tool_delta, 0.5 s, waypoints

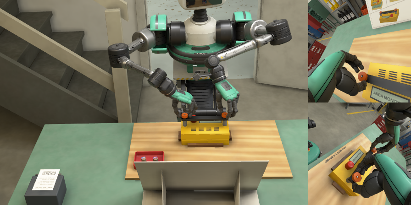R 67 1016 1539, 1 100 -2, 99 -1 16, 30, tips 15 24 124, 24 69 125, 6 69 125, -10 40 65, -22 40 59. L 237 1015 1528, -1 100 -1, -60 0 80, 29, tips 14 -24 124, 24 -68 125, 6 -68 125, -10 -42 61, -22 -41 55. Base. Camera 1151, -3 53 85, 100 6 0

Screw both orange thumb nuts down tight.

R501502504499501438501t499501500m500500500r500500500l500500500 L498502502501499439501t501500501i500500500m500500500r500501503l501501503 B500500500
